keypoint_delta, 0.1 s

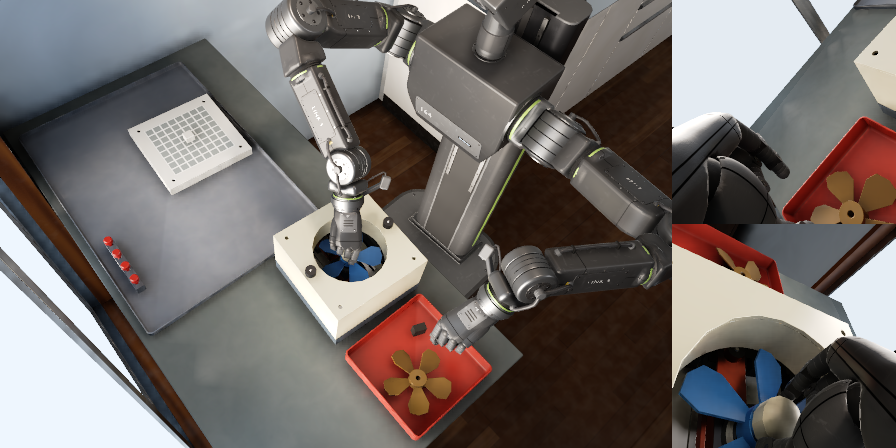R 80 1021 562, 0 100 2, 2 2 -100, 16, tips 12 20 104, 12 60 105, 6 38 53, -8 34 48, -18 34 43. L 246 932 349, 0 100 0, 88 0 47, 24, tips 12 -14 104, 12 -65 105, 6 -37 62, -8 -34 55, -18 -33 50. Base. Camera 1138, 4 85 52, 100 -5 0

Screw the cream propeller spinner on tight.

R498500501514500478490499515t502513497i503486496m500500500r499501499l500500500 L499499501504501502496501498t500500500i500499500m500500500r500500500l500500500 B500500500
